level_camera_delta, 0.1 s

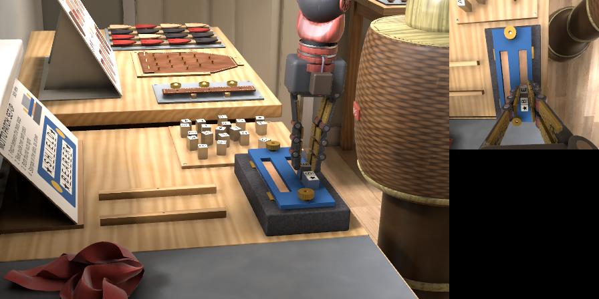R 147 477 1202, -5 100 1, 98 5 18, 18. Camera 555, 1 36 93, 100 -1 0

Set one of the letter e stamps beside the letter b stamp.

R502502491500499500494
